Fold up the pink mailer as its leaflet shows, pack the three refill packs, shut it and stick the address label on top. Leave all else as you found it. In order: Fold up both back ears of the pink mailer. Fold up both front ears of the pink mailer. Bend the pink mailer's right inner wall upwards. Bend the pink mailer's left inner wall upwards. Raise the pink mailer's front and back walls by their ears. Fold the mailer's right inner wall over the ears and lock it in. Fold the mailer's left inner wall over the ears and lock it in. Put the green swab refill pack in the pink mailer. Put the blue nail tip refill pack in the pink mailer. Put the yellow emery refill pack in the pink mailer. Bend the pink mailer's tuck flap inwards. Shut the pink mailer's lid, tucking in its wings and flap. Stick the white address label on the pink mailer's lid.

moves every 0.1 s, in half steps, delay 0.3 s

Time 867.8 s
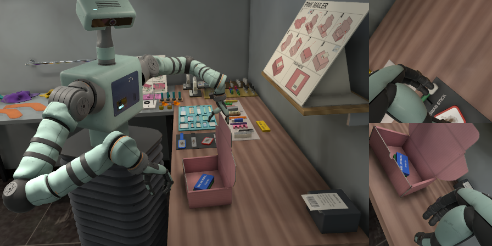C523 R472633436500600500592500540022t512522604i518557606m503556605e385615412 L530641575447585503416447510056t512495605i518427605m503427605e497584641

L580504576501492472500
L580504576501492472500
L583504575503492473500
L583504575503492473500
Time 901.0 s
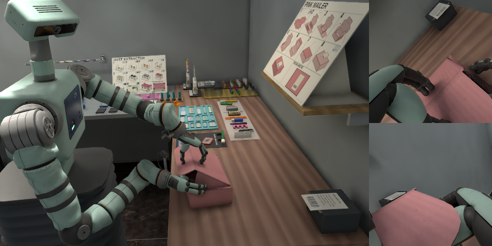C523 R506649462588536530537488408019t512522604i517554605m503553605e414646413 L499635479494600499401493489052t512493604i517429605m503429605e452609544

R437494490t501501500
R432490481497496503500t500498500i500505500m500505500
R465480465483480514500t500492500i500511500m500511500e464496447
R505470448468462528500t500487500i500515500m500515500e492486429 Lt500498500i500502500m500501500
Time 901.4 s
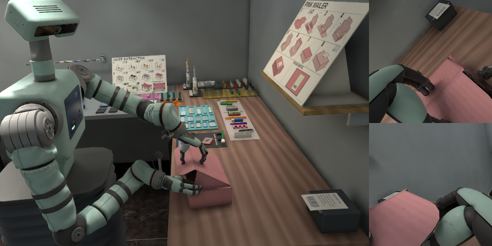C523 R499649462588537530537488408023t513520604i517555605m504554605e410647412 L499635479493600499401493489053t513494605i517429605m503429605e452609544

R522466440462454534500i500513500m500513500 Lt500495500i500505500m500503500
R524464440460452533500
R525464443459450535500e568444399 Lt500495499
R525464448459450535500e578428401 Lt500495499i500504500m500503500
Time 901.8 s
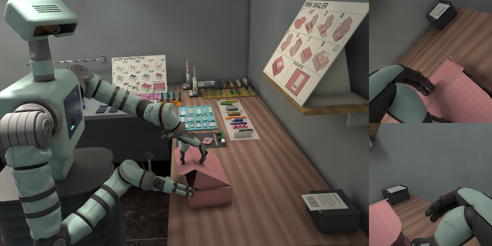C523 R494645453574554539556480420043t513511604i517567605m504567606e402646402 L499635479494600499401494489052t513493605i517429605m503429605e452609544

R522464449459450535500e579414408 Lt500495500i500505500m500504500
R522466449459452535500e577402418 Lt500495500i500506500m500505500
R524470456460450533500
R526474465464448528500 Lm500504500
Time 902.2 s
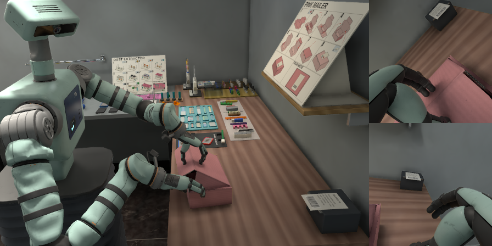C523 R499639440541582539586479454053t513507604i517572605m504572605e415634380 L499635479494600499401494489044t513489604i517433605m503431605e452609544

R530484487468444519500
R533496510475440509500 Lm500503500
R537504529480436500500 Lt500499500
R539510541483432495500
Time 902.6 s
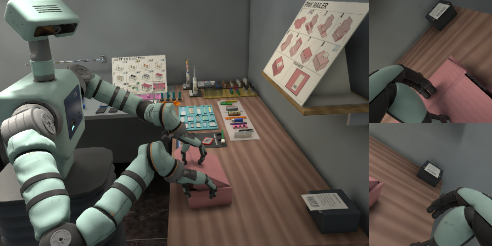C523 R503634431512596524599490490053t513507604i517572605m504572605e430613365 L499635479494600499401494489038t513486605i517437606m503435605e452609544

R540514548484430491500e544504539
R540514554484430487500
R541512566484432482500
R543510577484436476500
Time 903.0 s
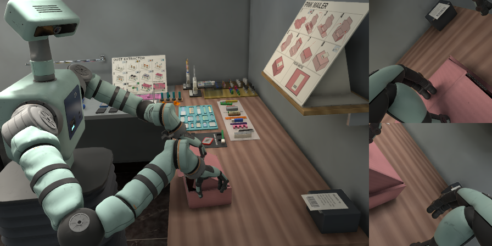C523 R513636436502600509589494545053t513507604i517572605m504572605e440606367 L499635479494600499401494489037t513486605i517438606m503436605e452609544

R545510587484436471500 Lt500500499
R545510592486436468500
R545510593486438468500
R542514590486442468500 Lt500499500
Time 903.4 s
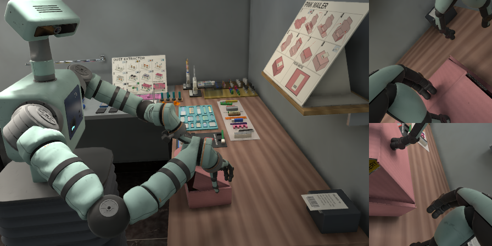C523 R523639451515599500555492583053t513507604i517572605m504572605e451607379 L499635479494600499401494489037t513486605i517438605m503436605e452609544

R532528582489450471500
R523538569491460476500
R509528539495476487500
R499510513
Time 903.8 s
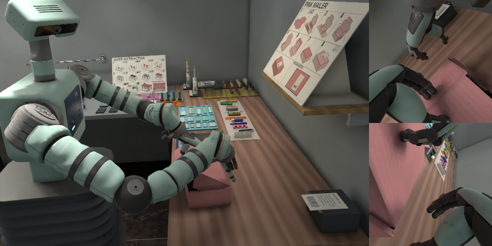C523 R534642470537593502510494599053t513507604i517572605m504572605e461607397 L499635479494600499401494489037t513487604i517438605m503437605e452609544

hold
hold
hold
R483526508
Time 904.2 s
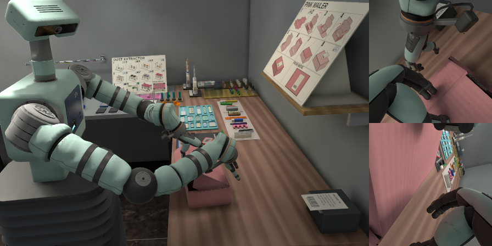C523 R537647477543590505495496600053t513507604i517572605m504572605e464608408 L499635479494600499401494489037t513487604i517438605m503437605e452609544

R471550516498498499500 L497498501502500496500
R479536513 L495504502503498482500t500501500i500498500m500499500
L492510503504496465500i500497500m500498500
R496498500 L492510503503498462500t500502500i500495500m500495500
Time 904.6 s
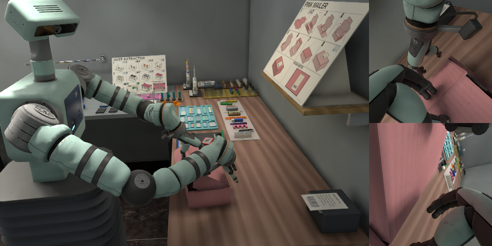C523 R535652478543590505495497600053t513507604i517572605m504572605e463610408 L499635479494600499401494489036t513487604i517438605m503437605e452609544

L497506501504500467500t500499500i500498500m500498500
L502504501502500470500
L502506501504500471500t499499501i500503500m500503500
Rt500500501i501500500 L503506503504500471500t500496500m500501500e500498509
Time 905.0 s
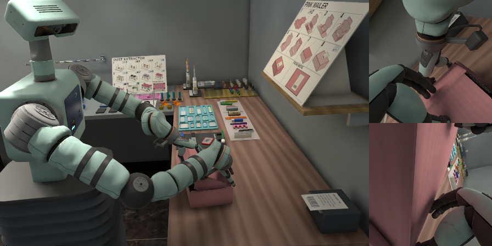C523 R533655479544590505494497600053t513507604i517572605m504572605e461612408 L499637479517599502402517488041t513488604i517435605m503434605e450612546

L504504502504500471500t500491499i500504499m500502499
L504504502504500471500
Rt501500500 L504506502504500471500
Rt502500500 L497516501502500470500
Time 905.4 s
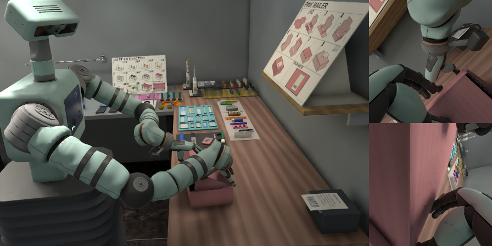C523 R533655479544590505494497600053t512507604i517572605m504572605e461612408 L500638479537593504408538489040t513489605i517437605m503436605e449613548

Rt501501500i501498500m500499500 L488528502502500470500e492512499
Rt501506500i500495500m500497500 L487534501503500473500e490514493
Rt501508500i500494500 L485532500502500479500e488516493
Rt501506500i501496500 L487520501499500506500t500498500i500501500e494508498
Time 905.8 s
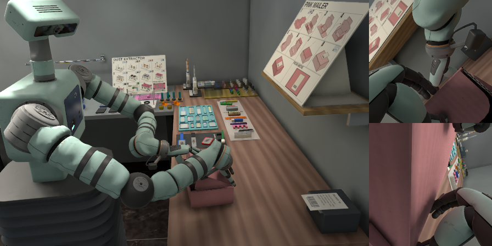C523 R533655479544590505495497600053t512507605i517572605m504572605e461612409 L500640479556583506418556490033t512483604i517439605m503437604e448615549

Rt501502500i501499500m500500499 L491510500497500538500t500497500i500503500m500501500e503498503
Rt501498500i501501500m500501500 L494504499494500554500t500499500i500502500m500501500e505494504
Rt501497500 L491506500493500556500t500500499i500501500m500499500
Ri501502500m500502500 L489510500493500551500t500502500i500498500m500498500e503494497
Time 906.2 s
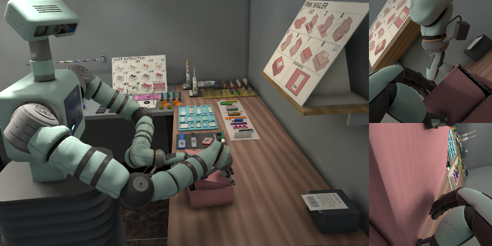C523 R533654479544590505495497600044t512513605i517568605m504569605e461612409 L498646479558581507420559490034t513483604i517437605m503436604e446618548

R500490500t500497500m500501500 L489512500494500545500t500501500i500501500m500501500e507494494
R519454497500502500500t500496500i500503500m500502500 L492512499495500537500t500501500i500501500m500501500e505496493
R537418496502506501500t500503500i500497500m500497500 L494514499497500527500t500504500i500497500m500497500
R544410508502518501500t500510500i500490500m500491500 L496512500498500514500t500507500i500492500m500494500
